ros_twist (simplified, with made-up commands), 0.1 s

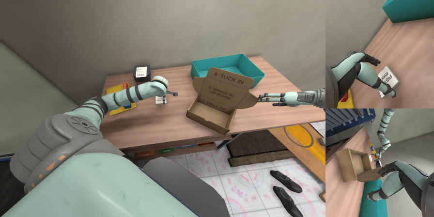R 579 -156 980, 32 44 -84, -38 87 31, 60, tips 13 3 104, 18 75 106, 4 76 105. L 480 306 856, 1 1 -100, -86 -52 -2, 81, tips 13 9 104, 18 -85 106, 4 -87 105. Base. Head 33 50. Camera 117 42 1366, 45 35 -82, 54 -84 -6

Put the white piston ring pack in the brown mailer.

right_twist: {linear: {x: 0.000, y: 0.000, z: 0.000}, angular: {x: 0.00, y: 0.00, z: 0.00}}
right_gripper: {position: 0.060}
right_thumb: {thumb_x: 0.000, thumb_y: 0.000, thumb_z: 0.000}
right_index: {index_x: 0.000, index_y: 0.000, index_z: 0.000}
right_middle: {middle_x: 0.000, middle_y: 0.000, middle_z: 0.000}
left_twist: {linear: {x: -0.011, y: 0.068, z: -0.063}, angular: {x: -0.02, y: 0.08, z: 0.19}}
left_gripper: {position: 0.081}
left_thumb: {thumb_x: 0.000, thumb_y: 0.000, thumb_z: 0.000}
left_index: {index_x: 0.000, index_y: 0.000, index_z: 0.000}
left_middle: {middle_x: 0.000, middle_y: 0.000, middle_z: 0.000}
cmd_vel: {linear: {x: 0.000, y: 0.000}, angular: {z: 0.00}}
head: {pan: 0.00, tilt: 0.00}
